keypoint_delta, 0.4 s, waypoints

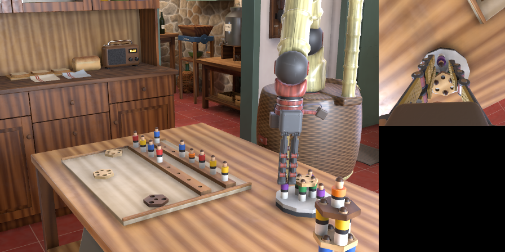R 243 448 1090, -1 100 0, 6 0 100, 28. Base. Camera 537, 0 28 96, 100 2 0

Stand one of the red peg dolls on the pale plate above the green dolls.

R460465540502499493499499505 B500500500
